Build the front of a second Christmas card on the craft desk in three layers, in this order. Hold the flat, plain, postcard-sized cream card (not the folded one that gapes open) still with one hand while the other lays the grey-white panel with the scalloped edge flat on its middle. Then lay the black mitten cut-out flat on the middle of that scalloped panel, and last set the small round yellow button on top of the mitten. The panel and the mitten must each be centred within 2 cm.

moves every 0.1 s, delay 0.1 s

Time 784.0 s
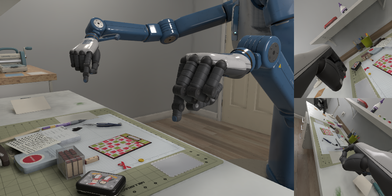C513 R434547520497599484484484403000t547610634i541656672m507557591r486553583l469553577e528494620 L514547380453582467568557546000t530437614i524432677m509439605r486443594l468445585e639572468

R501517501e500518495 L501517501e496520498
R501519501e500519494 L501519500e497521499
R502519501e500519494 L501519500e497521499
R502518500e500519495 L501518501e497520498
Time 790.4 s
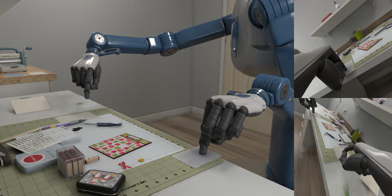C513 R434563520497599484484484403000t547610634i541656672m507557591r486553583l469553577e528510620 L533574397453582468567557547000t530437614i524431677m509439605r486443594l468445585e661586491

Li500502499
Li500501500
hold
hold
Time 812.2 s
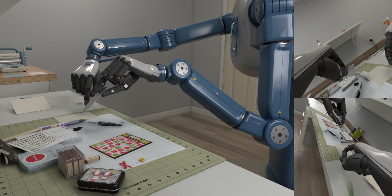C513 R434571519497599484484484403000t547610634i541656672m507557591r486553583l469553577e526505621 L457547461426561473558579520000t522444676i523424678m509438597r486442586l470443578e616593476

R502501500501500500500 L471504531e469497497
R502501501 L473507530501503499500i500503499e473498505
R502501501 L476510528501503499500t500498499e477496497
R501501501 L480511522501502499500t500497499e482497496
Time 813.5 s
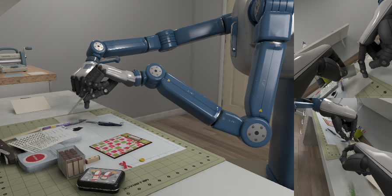C513 R434573519497599485484485403000t547610634i541656672m507557591r486553583l469553577e526505620 L438556482427564478562577518000t522444676i523425678m509438597r486442586l470443578e598591475

R502502502
R503504503499501500500
R503504502
R502504502
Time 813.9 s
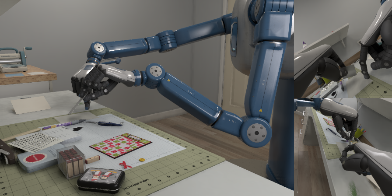C513 R434575520497599484483484403000t547610634i541656672m507557591r486553583l469553577e527507621 L438556482427564478562577518000t522444676i523425678m509438597r486442586l470443578e598591475

R502503500
R502503501
R502503501
R502504501
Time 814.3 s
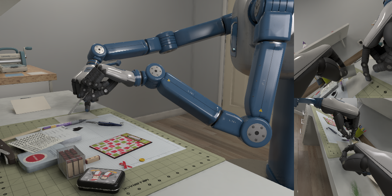C513 R434577520497599484483484403000t547610634i541656672m507557591r486553583l469553577e527508621 L438556482427564478562577518000t522444676i523425678m509438597r486442586l470443578e598591475

R502504501
R502498501
Ri500499501
hold
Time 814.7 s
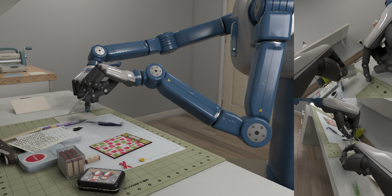C513 R434577520497599483483483403000t547610634i541657672m507557591r486553583l469553577e527509621 L438556482427564478562577518000t522444676i523425678m509438597r486442586l470443578e598591475

hold
R501498501i500499501
hold
hold
hold
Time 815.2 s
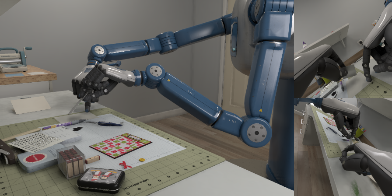C513 R434577520497599484483483403000t547610634i541656673m507557591r486553583l469553577e527509621 L438556482427564478562577518000t522444676i523425678m509438597r486442586l470443578e598591475

hold
R502500501i500500499
hold
hold
R501499500i500499501
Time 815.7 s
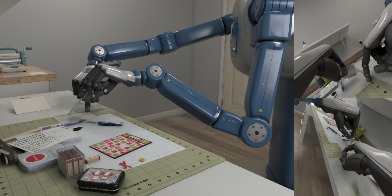C513 R434577520497599484483483403000t547610634i541657672m507557591r486553583l469553577e527509621 L438556482427564478562577518000t522444676i523425678m509438597r486442586l470443578e598591475

hold
Ri499498501
hold
L501501501500500502500e501500498
L501504501499500503500e504500496
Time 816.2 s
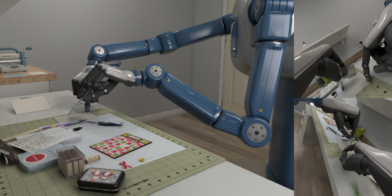C513 R434577519497599484483483403000t547610634i541656672m507557591r486553583l469553577e527509620 L438556482427564478562577518000t522444676i523425678m509438597r486442586l470443578e598591475

L502505502499500504500e506500496
R501500501 L502505502499500504500e506500497
Ri500498501 L501505502499500504500e505500498
L501505502498500504500e505501498
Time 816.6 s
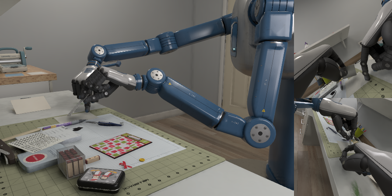C513 R434577520497599483483483403000t547610634i541657672m507557591r486553583l469553577e527509620 L438558483424560477558580518000t522444676i523425678m509438597r486442586l470443578e601591473

R502499501 L501505502498500504500e505501499
L501506502499500504500e505501500
L501505502
R501500501i500497501 L502504501
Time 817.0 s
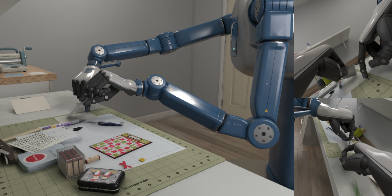C513 R434577520497599483483483403000t547610634i541657672m507557591r486553583l469553577e527509621 L438561483420555476553583516000t522444676i523425678m509438597r486442586l470443578e604591473

L501504500
L501505500
L501505501
R502499501 L501504501
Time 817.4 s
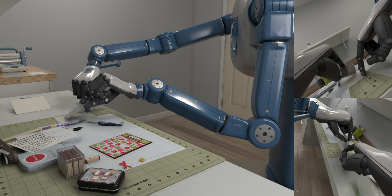C513 R434578520497599483483483403000t547610634i541656672m507557591r486553583l469553577e527509620 L438563483420555476552584516000t522444676i523425678m509438597r486442586l470443578e605591474

Ri499497501 L501504501e499499496
L501504500e499498491
R501500501 L501504500e498498490
L501504501e498498490
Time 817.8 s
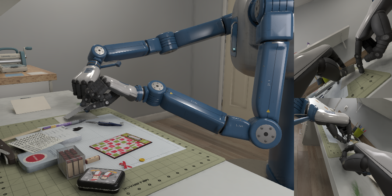C513 R434577520497599483483483403000t547610634i541656672m507557591r486553583l469553577e527509620 L438566483420555476552584516000t522444676i523425678m509438597r486442586l470443578e606591473

L501504501
L500504501
L500504501
L501504500
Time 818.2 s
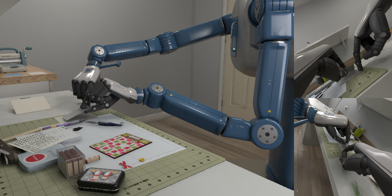C513 R434577520497599483483483403000t547610634i541656672m507557591r486553583l469553577e527509620 L438568483420555476552584516000t522444676i523425678m509438597r486442586l470443578e606591471

L501504500
L501505501
L501505501
Ri500496501 L501505501
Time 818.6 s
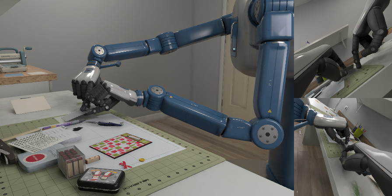C513 R434578520498599483483483403000t547610634i541656672m507557591r486553583l469553577e527509620 L438570483420555476552584516000t522444676i523424678m509438597r486442586l470443578e607591472

L501498501
hold
hold
hold
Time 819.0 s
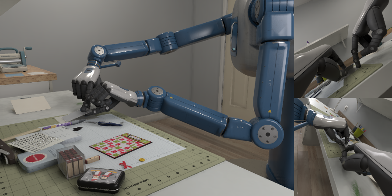C513 R434578519497599483483483403000t547610634i541656672m507557591r486553583l469553577e527509620 L438571483420555476552584516000t522444676i523424678m509438597r486442586l470443578e607591472

Ri499497501
hold
Lt500498499
L500496500500500498500t500499500i500502500
Ri499497502 L498493499501500496500t500499500i500499500
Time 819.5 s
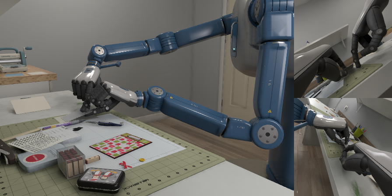C513 R434578520497599483483483403000t547610634i541656672m507557591r486553583l469553577e527509620 L438571483420555476553584516000t522445676i523424678m509438597r486442586l470443578e607591472

L496491499502500492500t500501500
L495491499503501489500t500498500i500501500
L496492499504501487500t500499500i500501500
Ri500497501 L496493499505500486500t500499500i500500499
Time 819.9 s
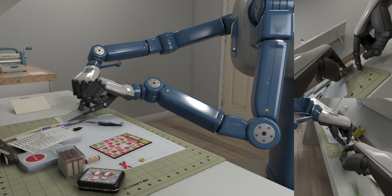C513 R434577520497599483483483403000t547610634i541656673m507557591r486553583l469553577e527509620 L436569483427565478563576518000t521446677i523423679m509438597r486442586l470443578e601589465

R502499501 L498494500504500486500t500503499i499496499
L500496501503500487500t500508499i499491499m500500503r500500502l500501502
L503498501503500489500t500513499i498487499r500500503l500501503
L504498502503500491500t500509500i499491500m500500503r500502504l501502504
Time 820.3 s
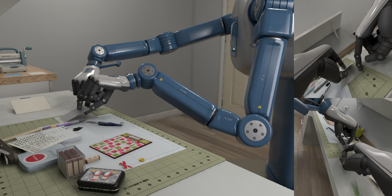C513 R434577520497599483483483403000t547610634i541656673m507557591r486553583l469553577e527509621 L436569483442579482576561522002t521451676i522417677m509438599r486442588l470444579e590585459

L506498502503500492500t500502501i499496501m500500503r500501504l500500502
Ri500498500 L507498503502500494500i500500501m500500503l500500503
L508498503501500496500m499500503r500500503e496497496
L509498503m499500503
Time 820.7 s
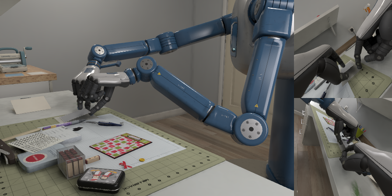C513 R434577520497599483483483403000t547610634i541656672m507557591r486553583l469553577e527509621 L439569484450585485582552524011t521456677i522410678m509438603r486443592l469445583e586583458

L509498503i500501500
L509498504
R501500501 L507498503i500501500
hold
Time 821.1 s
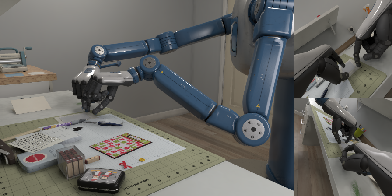C513 R434577520497599484483483403000t547610634i541656672m507557591r486553583l469553577e527509621 L443568485451586485582552524010t521456677i522411678m509438605r486443594l470445584e587583457

hold
R502497502 L506492502501502498500
R502495502 L511484502501503495500
R502493503i499498502 L514474498502504492500
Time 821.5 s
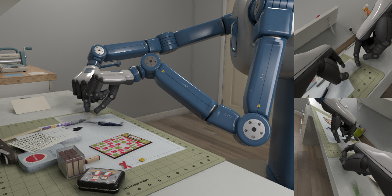C513 R434577520498599484483483403000t547610634i541655672m507557591r486553583l469553577e527509621 L444567485452587487584550523010t521456677i522411678m509438605r486443594l470445584e588583457

R502491503e498493498 L514468494502505490500i501500500m499500500
R502490503i500501500e497490499 L514464490503505489500
R502490503e497491498 L514464489503505488500
R502491504i501502499 L512467490503505489500
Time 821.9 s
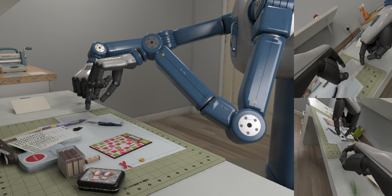C513 R434574521497599484483484403000t547610634i540655673m507557591r486553583l469553577e526506623 L451555482464593492591537519010t521456677i523411678m508438605r486443594l470445584e580578450

R502492503 L510472492502505490500
R502494502 L509478494
R501495501 L507484495m499500500
L504491498
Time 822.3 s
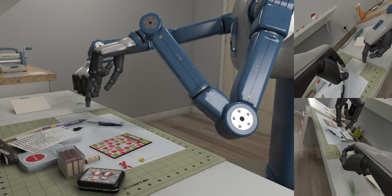C513 R434572522497599484483484403000t547610634i541656673m507557591r486553583l469553577e526504625 L455545479474596496595527514010t521456677i523411678m508438605r486443594l470445584e570571445

R502498501
Lm499500500
Li501500500
Li501499500
Lt500506501i500491502m499500500
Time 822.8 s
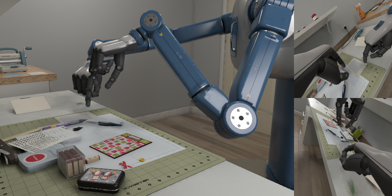C513 R434572522497599484483484403000t547610634i541656673m507557591r486553583l469553577e526504625 L455544479474596496595526514009t521456677i524412678m506438605r486443594l470445584e569570445

Lt499524503i498472503
Lt500543502i499453501
Lt501545498i501453496m499500500
Lt501535495i501471494
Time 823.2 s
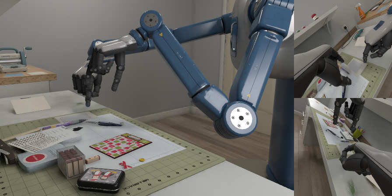C513 R434572522497599484483484403000t547610634i541656673m507557591r486553583l469553577e526504625 L455544479474596496595526514064t521490680i524371681m506438605r486443594l470445584e569570445

hold
hold
Lm501500500
hold
L501498499500501499500t500492501i499500499
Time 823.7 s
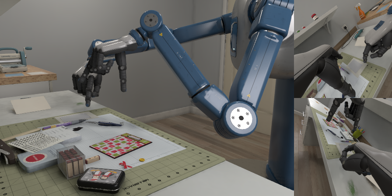C513 R434572522497599484483484403000t547610634i541656673m507557591r486553583l469553577e526504625 L455544479474596496595526514096t522516675i525358679m506438605r486443594l470445584e569570445

L499499496500502499500t500488501i499504499m501500500
L497500493500503499500t500487501i499506499
L496501490500504498500t500489500i499508498m501500500
L495501488500505498500t499490500i498508499
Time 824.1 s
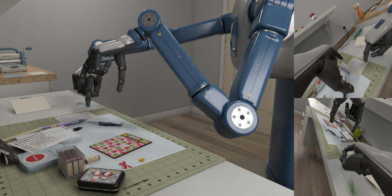C513 R434572522497599484483484403000t547610634i541656673m507557591r486553583l469553577e526504625 L454544476476597497596524511079t522502677i524365678m507438605r486443594l470445584e569569443

L494500487500506498500t500490500i499509500m501500500
L494501486500506497500t500490500i499510500
L494501486500506497500t500489500i499511500
L493501486500506497500t500489500i499510500m501500500
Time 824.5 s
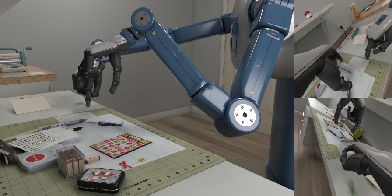C513 R434572522497599484483484403000t547610634i541656673m507557591r486553583l469553577e526504625 L451545470480598498598520502059t522489677i522378678m508438605r486443594l470445584e568566439

L493500486500506498500t500490496i499510495
L494501486500507498500t500491489i500510488
L494501486500507498500t501491483i501510484
L494501486500506498500t500495488i502509485
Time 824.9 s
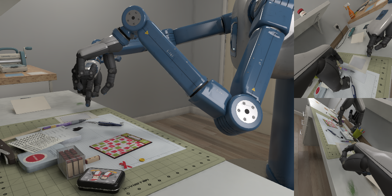C513 R434572522497599484483484403000t547610634i541656673m507557591r486553583l469553577e526504625 L448547464485599500598515492037t522474669i522393668m509438605r486443594l470445584e567562434

L494502486500506497500t501497492i502504491
L493502486500506497500t501496494i501503496
L493502487500506498500t501498498i500499501
L494502487500506498500t500497498i500502499m500500496r499499497l501499498
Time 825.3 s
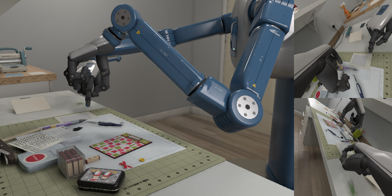C513 R434572522497599484483484403000t547610634i541656673m507557591r486553583l469553577e526504625 L445548458489599501598511483028t523468656i524400656m509438605r486443594l470445584e565558430

L494503487499506497500t500499499i500502500m500500501r499500500l501500501
L494504487499506497500t500500498i500500499m500500501r500500501l500500501
L494506488500506498500t500498498i500501499m500500499r500500499l500500499
L495507487500506498500t500498500i500501500m500500501r500499500l500500501
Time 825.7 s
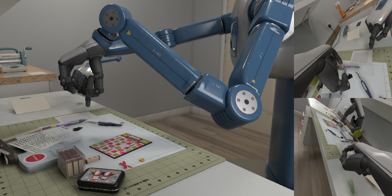C513 R434572522497599484483484403000t547610634i541656673m507557591r486553583l469553577e526504625 L442551452494600501596506473026t523467655i524401656m509438605r486443594l470444584e563554427

L495508488500506498500m500500501r500500501l501500501
L495509490500505498500i500500501
L496512492500503499500
L498515494
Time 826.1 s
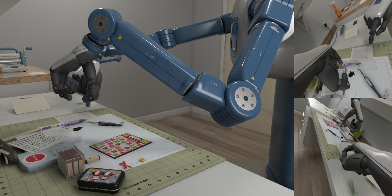C513 R434572522497599484483484403000t547610634i541656673m507557591r486553583l469553577e526504625 L439555447498600501594502465024t523465655i524402657m509438605r486443594l470444585e561551426

L500518496
L500518498
L501518500
L501516501
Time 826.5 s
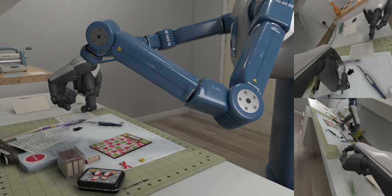C513 R434572522497599484483484403000t547610634i541656673m507557591r486553583l469553577e526504625 L439564446498600502593502465024t523465655i524402657m509438605r486443594l470444585e563553426

L501512501
L501509501
L502507501
L501503501
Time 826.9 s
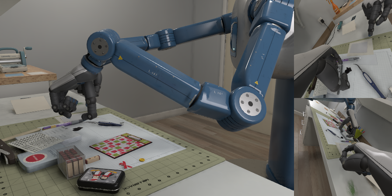C513 R434572522497599484483484403000t547610634i541656673m507557591r486553583l469553577e526504625 L439570446498600501594502465024t523465655i524402657m509438605r486443594l470444585e566556427

L501500501
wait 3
L501499500t501497500i500504500
L501501501t501497499i500503499m500500499r500500498l500500499
L501503501499499500500t500499500i500501500m500500501r500500499l500501500
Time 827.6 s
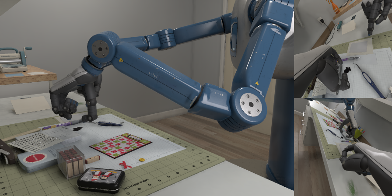C513 R434572522497599484483484403000t547610634i541656673m507557591r486553583l469553577e526504625 L439571446498600501594503465023t523464655i524403657m509438605r486443594l470444585e566556427

L501504502i500501500m500500501l500501500
L502503502500499500500t500499499i500503499m500500497r500499498l500500498
L502503501500499500500t500501500i500501500m500500499r500500501l500499500
L501503501t500498499i500502499m500500499r500500499l501499499
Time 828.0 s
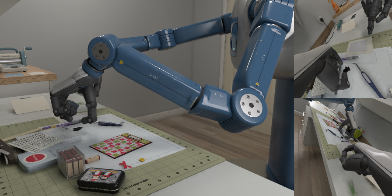C513 R434572522497599484483484403000t547610634i541656673m507557591r486553583l469553577e526504625 L439573446498600501594502466020t523463655i524405656m509438605r486443593l470445584e567557428

L501504502500499500500t501499500i500499500m500500502r500500502l501500501
L501504502r500500501
L501504501t500500501i500499501
L501503501
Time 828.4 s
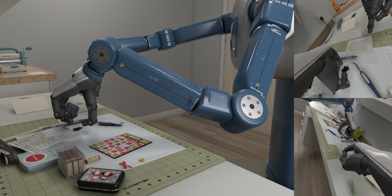C513 R434572522497599484483484403000t547610634i541656673m507557591r486553583l469553577e526504625 L439575446498600501594502467018t524462654i524405656m509438605r486443594l470445584e568558428

L502503501
L502503501
L501503500
L501503500
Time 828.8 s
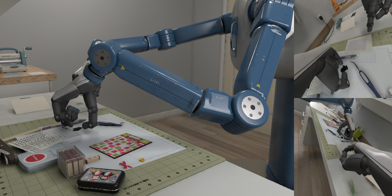C513 R434572522497599484483484403000t547610634i541656673m507557591r486553583l469553577e526504625 L439577446498600501594502467019t524462655i524405657m509438605r486443594l470445584e568559428

L501504501
L501504501
L501498501
hold
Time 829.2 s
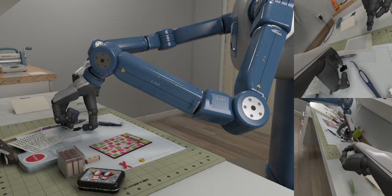C513 R435571522497599484483484403000t547610634i541656673m507557591r486553583l469553577e526504625 L439579446498600501594502467019t524462655i524405656m509438605r486443594l470445584e569559429

hold
hold
hold
hold
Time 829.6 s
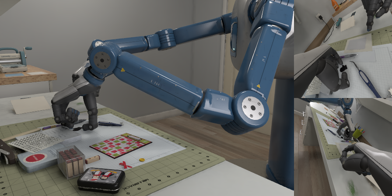C513 R434572522497599484483484403000t547610634i541656673m507557591r486553583l469553577e526504625 L439578446498600501594502467019t524462655i524405657m509438605r486443594l470445584e569559428

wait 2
L501499500
Lt500497500i500503500
Lt500495500i500505500
L501500501i500505500
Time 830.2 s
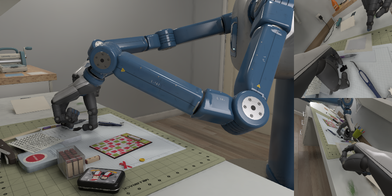C513 R434572522497599484483484403000t547610634i541656673m507557591r486553583l469553577e526504625 L439578446498600501594502467018t524461655i524406657m509438605r486443594l470445584e569559428

Li501505500
Lt501498500i501505500
Li501505500
L501499501t500497500i500505500
